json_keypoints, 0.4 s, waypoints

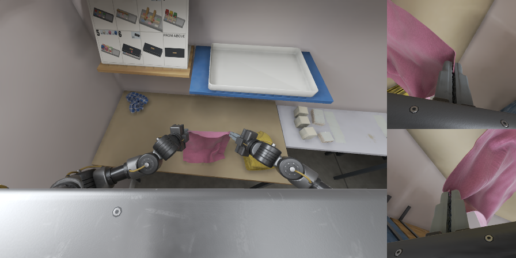R 456 -192 973, 71 40 -58, -70 30 -65, 3. L 474 38 974, 69 -31 -65, 70 8 71, 2. Base. Head 0 60. Camera 117 0 1619, 50 0 -87, 0 -100 0
{"right": {"points": [371.0, -240.0, 1042.7, 464.0, -195.2, 980.5, 448.2, -188.3, 965.9]}, "left": {"points": [391.5, 75.1, 1053.0, 482.2, 39.2, 982.1, 466.7, 37.4, 966.6]}, "base": [0.0, 0.0, 0.000], "head": [0.001, 1.048]}

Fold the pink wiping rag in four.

{"right": {"points": [405.3, -242.0, 1018.0, 498.9, -198.3, 955.6, 481.2, -190.7, 939.4]}, "left": {"points": [426.9, 63.9, 1032.3, 515.1, 35.5, 955.4, 500.6, 34.6, 941.6]}, "base": [0.4, 0.0, 0.000], "head": [0.001, 1.043]}
